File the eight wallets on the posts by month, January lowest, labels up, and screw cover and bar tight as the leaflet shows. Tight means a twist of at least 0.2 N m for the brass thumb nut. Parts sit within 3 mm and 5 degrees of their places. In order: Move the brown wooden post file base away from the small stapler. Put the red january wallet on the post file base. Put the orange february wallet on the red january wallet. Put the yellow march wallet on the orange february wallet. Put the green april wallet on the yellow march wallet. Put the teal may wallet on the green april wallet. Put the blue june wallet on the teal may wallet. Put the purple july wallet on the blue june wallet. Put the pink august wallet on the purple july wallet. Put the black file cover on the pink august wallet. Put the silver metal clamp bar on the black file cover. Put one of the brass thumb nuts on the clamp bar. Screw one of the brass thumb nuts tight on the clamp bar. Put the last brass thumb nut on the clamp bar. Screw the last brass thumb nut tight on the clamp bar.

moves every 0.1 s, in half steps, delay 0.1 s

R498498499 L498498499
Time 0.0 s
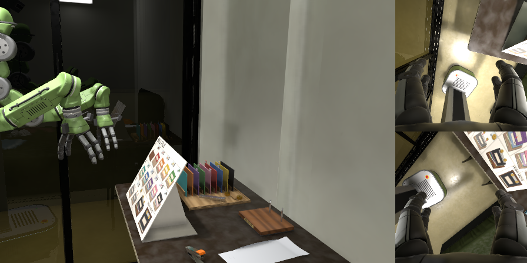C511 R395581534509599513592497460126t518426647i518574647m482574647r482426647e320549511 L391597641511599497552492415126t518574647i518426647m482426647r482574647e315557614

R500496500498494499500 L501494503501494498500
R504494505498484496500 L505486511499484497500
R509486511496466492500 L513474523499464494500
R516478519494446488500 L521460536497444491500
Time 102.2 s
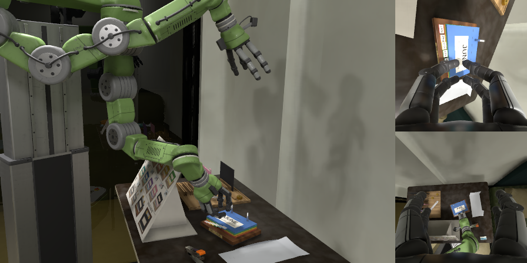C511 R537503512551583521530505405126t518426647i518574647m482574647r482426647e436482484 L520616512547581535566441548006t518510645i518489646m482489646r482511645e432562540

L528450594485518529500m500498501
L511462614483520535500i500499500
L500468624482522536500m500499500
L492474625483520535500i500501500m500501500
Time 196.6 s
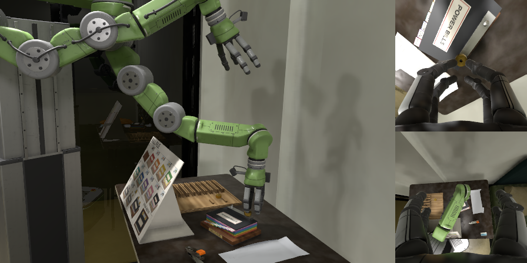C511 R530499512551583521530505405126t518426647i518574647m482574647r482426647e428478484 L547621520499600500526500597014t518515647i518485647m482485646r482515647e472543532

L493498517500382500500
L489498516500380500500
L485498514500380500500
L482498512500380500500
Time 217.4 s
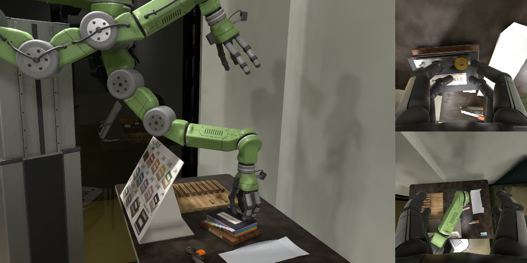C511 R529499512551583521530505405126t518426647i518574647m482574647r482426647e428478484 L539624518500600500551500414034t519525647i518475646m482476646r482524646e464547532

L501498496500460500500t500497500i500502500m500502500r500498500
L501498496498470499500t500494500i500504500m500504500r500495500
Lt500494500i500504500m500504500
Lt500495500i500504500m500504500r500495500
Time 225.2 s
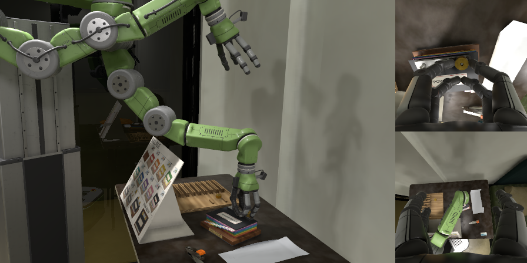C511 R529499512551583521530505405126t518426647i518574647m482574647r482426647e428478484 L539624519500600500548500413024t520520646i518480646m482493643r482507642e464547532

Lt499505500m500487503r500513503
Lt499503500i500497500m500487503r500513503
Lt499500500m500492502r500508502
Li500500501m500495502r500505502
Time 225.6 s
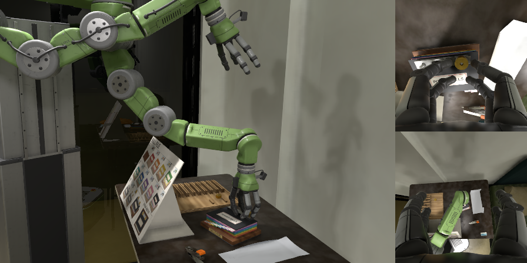C511 R529499512551583521530505405126t518426647i518574647m482574647r482426647e428478484 L539624519500600500548500412034t519525646i518475646m482480645r482520645e464547532

Lm500497501
hold
Lr500501500
hold
L497494501
L497488501
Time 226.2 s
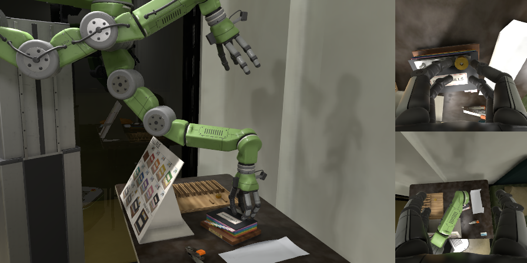C511 R529499512551583521530505405126t518426647i518574647m482574647r482426647e428478484 L539624518500600500548500412034t518525646i518475647m482476647r482524646e464547532

L497482505501492498500
L493474514501480498500
L491472528500458500500t500503500i500497500m500496500r500504500
L488476543500436500500
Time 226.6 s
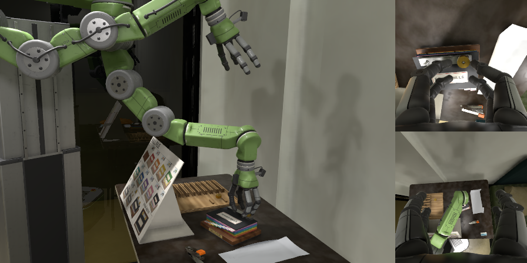C511 R530499512551583521530505405126t518426647i518574647m482574647r482426647e428478484 L538621520500600500554500416033t518525646i518475647m482476647r482524646e462547533

L486482556500416500500m500497500r500503500
L483488564500404500500
L481492567500398500500
L481496567500394500500
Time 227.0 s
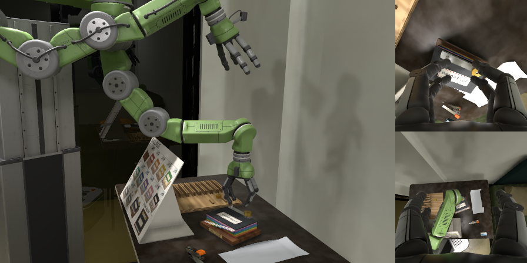C511 R529499512551583521530505405126t518426647i518574647m482574647r482426647e428478484 L536617531500600500592500460039t518527646i518472647m482472647r482528646e458549537

L481498567500394500500
L482498568502394501500
L482498568501394503500
L482498568500396500500
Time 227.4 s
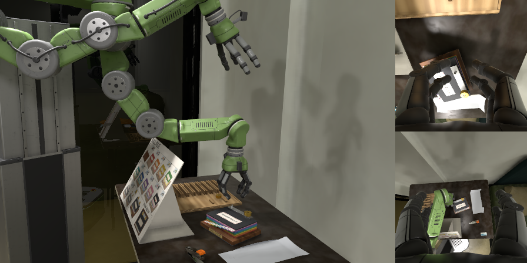C511 R529499512551583521530505405126t518426647i518574647m482574647r482426647e428478484 L532617546500600500593500537039t518527646i518472647m482472647r482528646e455551542

L482498568500396500500
L481498567502394501500
L482498568502394501500
L482498568500394500500
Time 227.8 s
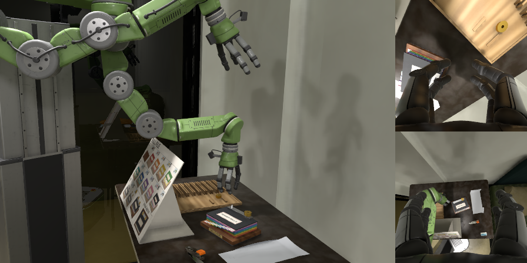C511 R529499512551583521530505405126t518426647i518574647m482574647r482426647e428478484 L529617560500600500539500592039t518527646i518472647m482472647r482528646e453552546

L482498568500394500500
L481498567502396501500
L481498567502396501500
L482496568500394500500
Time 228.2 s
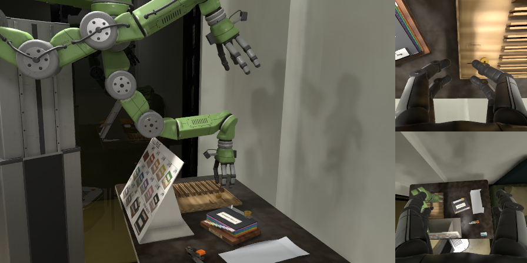C511 R529499512551583521530505405126t518426647i518574647m482574647r482426647e428478484 L525617575500600499462500593039t518527646i518472647m482472647r482528646e452552550

L482498568500394500500
L482498568503394499500
L481502567502398501500
L481504567500404500500
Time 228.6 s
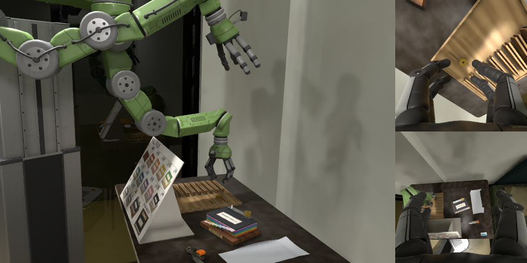C511 R529499512551583521530505405126t518426647i518574647m482574647r482426647e428478484 L522617590500600499408500539039t518527646i518472647m482472647r482528646e453552555

L481512562500420500500
L483522556503438499500
L486530549503458499500
L488534543501476498500
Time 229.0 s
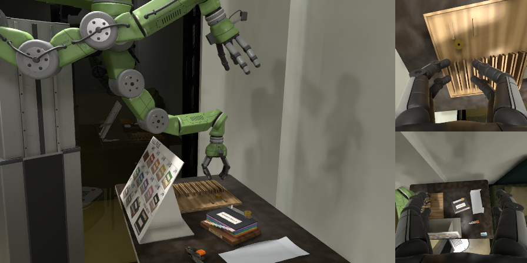C511 R529499512551583521530505405126t518426647i518574647m482574647r482426647e428478484 L519620603500600499402500479039t518527646i518472647m482472647r482528646e455550561

L491530530500488500500
L492520519500492500500
L493510510
L495502504
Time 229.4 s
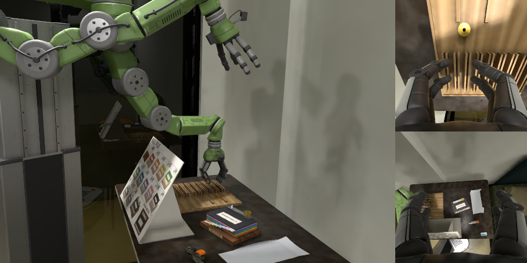C511 R529499512551583521530505405126t518426647i518574647m482574647r482426647e428478484 L517627610499600499406499466039t518527646i518472647m482472647r482528646e457549565

hold
hold
hold
L498504499
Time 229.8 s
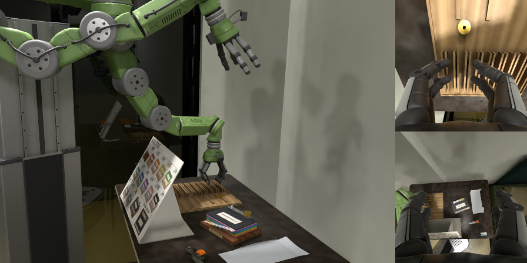C511 R529499512551583521530505405126t518426647i518574647m482574647r482426647e428478484 L517628611500600499406500466039t518527646i518472647m482472647r482528646e457549565

L498514496
L495524494
L493530493
L495524494
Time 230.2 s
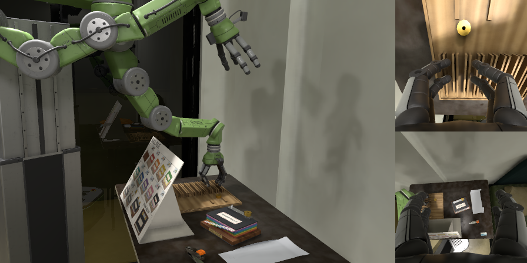C511 R529499512551583521530505405126t518426647i518574647m482574647r482426647e428478484 L517632610500600499406499466039t518527646i518472647m482472647r482528646e457549565

L497514498
L502506501
L504502505
L510502510
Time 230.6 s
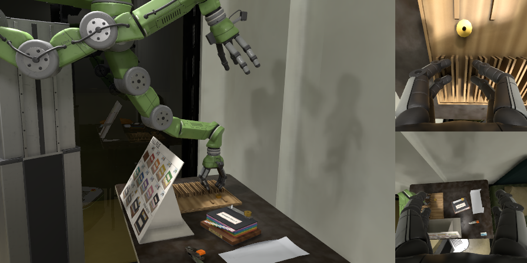C511 R529499512551583521530505405126t518426647i518574647m482574647r482426647e428478484 L517635610500600500406500466039t518528646i518474646m482474646r482528646e458549566

L517502514i500498500
L517500514t500499500i500496500m500496501
L513498509t501500500i500498501m500498501r500499500
L508488506t500494499i500507499m500507499r500490498
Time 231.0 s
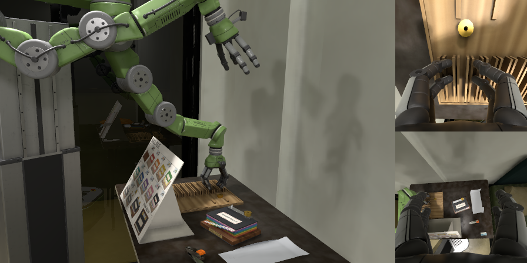C511 R529499512551583521530505405126t518426647i518574647m482574647r482426647e428478484 L519635611500600499406499466038t518530647i518476646m482476646r482531647e461546568

L506476502m500506499
L506468487501504498500t500493498i500507498m500507498
L509468470501508498500t500495499i500505499m500505499r500492499
L513478453502512501500t500500501i500494502m500494502r500502502
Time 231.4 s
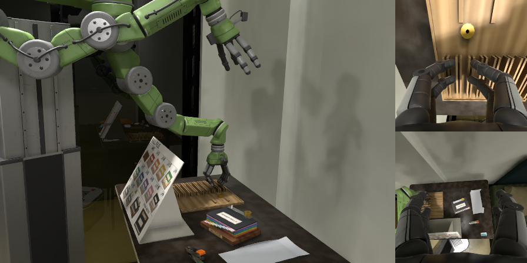C511 R530499512551584521530505405126t518426647i518574647m482574647r482426647e428478484 L522630610500600500405500468025t519523645i518482645m482482644r482521645e461546567

L519486445502516501500r500504502
L517492451500514500500
L511496466498508499500
L505496486498504499500
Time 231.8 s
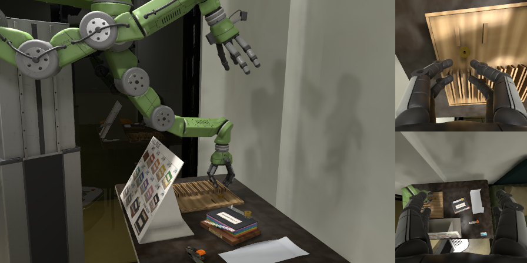C511 R529499511551583521530505405126t518426647i518574647m482574647r482426647e428478484 L526628600500600501403500477032t518524646i518476647m482476647r482524647e460548562

L499498497
hold
L496498499
hold
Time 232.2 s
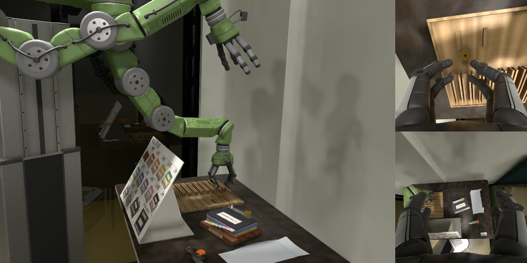C511 R529499512551583521530505405126t518426647i518574647m482574647r482426647e428478484 L526628599500600500402500478032t518524646i518476647m482476647r482524647e460548561

hold
L495506497
L492518494
L487530494
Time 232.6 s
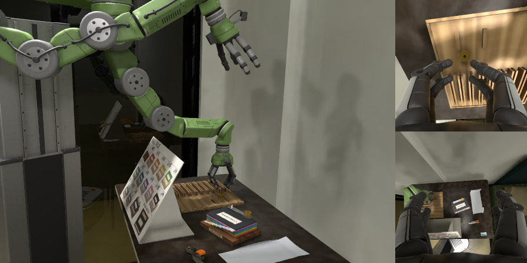C511 R529499512551583521530505405126t518426647i518574647m482574647r482426647e428478484 L526629598500600500402500478032t518524646i518476647m482476647r482524647e460549561

L487534494
L491532496
L497522498t500498500i500503500m500503500r500497500
L498512499t500496500i500505500m500505500r500495500
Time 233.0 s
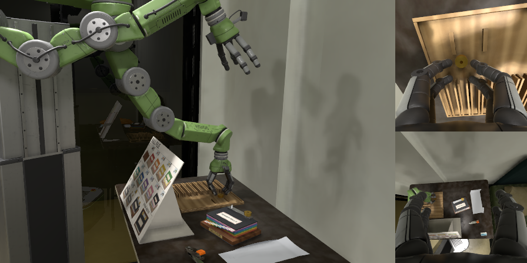C511 R529499512551583521530505405126t518426647i518574647m482574647r482426647e428478484 L524636598500600500402500478032t518524646i518476647m482476647r482524647e460549561

L497506501t500496500i500505500m500505500r500495500
Lt500496500i500505500m500505500r500495500
Lt500498500i500501500m500501500r500499500
Lt500497499i500506498m500506498r500494498
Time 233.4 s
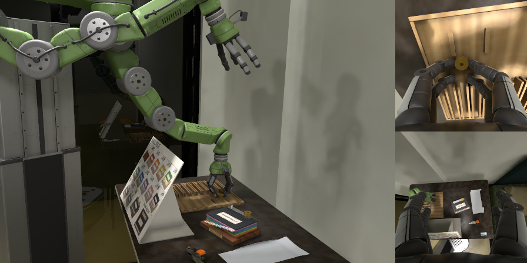C511 R529499512551583521530505405126t518426647i518574647m482574647r482426647e428478484 L524638598500600500402500478023t518520647i518481647m482481647r482519647e461549561

Lt500492497i500512495m500511495r500489495
L498496499t500489496i500517493m500516494r500484494
L498490499m500511495r500488495
L497482498t500488496i500516495m500507498r500493498
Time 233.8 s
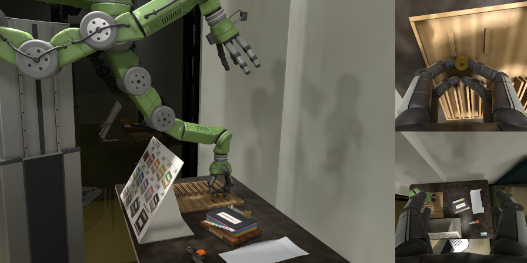C511 R529499512551583521530505405126t518426647i518574647m482574647r482426647e428478484 L524638598500600500402500478020t518519646i518483646m482493642r482507642e461549561

L497466493
L499450484
L500432468t500489496i500516494
L502424451t500491497i500515495m500502499r500498499
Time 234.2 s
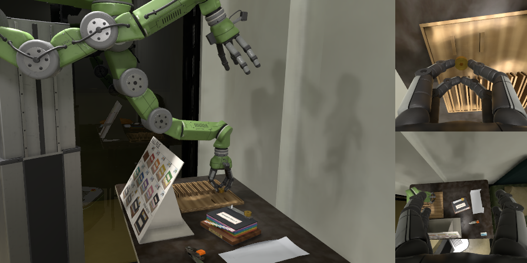C511 R529499512551583521530505405126t518426647i518574647m482574647r482426647e428478484 L524630595500600500402501478020t518518646i518482647m482494642r482506642e458550559

L505428429t500492498i500513496m500501500r500499500
L506442407t500493498i500512496m500500501r500500501
L508464389499502502500i500511496m500499500
L509484380t500493498i500509497m500499501r500501501
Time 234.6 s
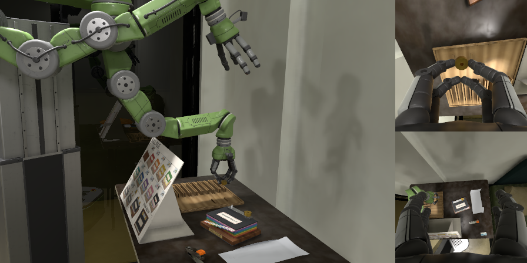C511 R529499512551584521530505405126t518426647i518574647m482574647r482426647e428478484 L526616579501600501402501478021t518519647i518482647m482493643r482507643e453552552

L509498378t500495498i500508498m500497501r500503501
L510502383i500506498m500497501r500504501
L506508402t500496499m500496501r500504501
L504508423i500506498
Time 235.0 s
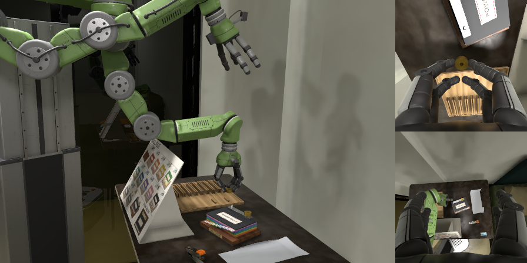C511 R529499512551583521530505405126t518426647i518574647m482574647r482426647e428478484 L529616554500600501402500479021t518519647i518482647m482490644r482510644e451554544

L502508451t500495498i500508497m500499500r500500499
L499508473t500494497m500502499r500498499
Li500508497
Lt500492497i500511496m500504498r500497499
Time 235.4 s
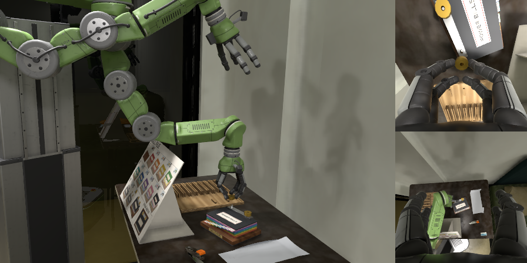C511 R529499512551583521530505405126t518426647i518574647m482574647r482426647e428478484 L529618544500600500402500479021t518519646i518482647m482489644r482510644e452554541

Lt500490497i500515495m500507498r500494498
Lt500489496i500516494m500507497r500493497
L497498498
L497500493500492500500t500490497i500514495m500503499r500497499
